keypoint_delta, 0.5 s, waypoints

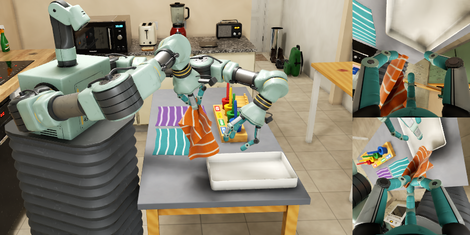R 51 442 1095, 27 88 40, -76 45 -47, 0, tips 0 -10 144, 2 4 141, -8 2 143. L 188 585 1107, -55 84 -4, 73 45 -52, 64, tips 0 40 147, 35 -20 147, -34 -20 146. Base. Camera 739, -1 41 91, 100 3 0

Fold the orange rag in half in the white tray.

R500500500519488511480511487t500523485i477485478m529485474 L459510482484499517494485533t500501500i500500500m500500500 B500500500
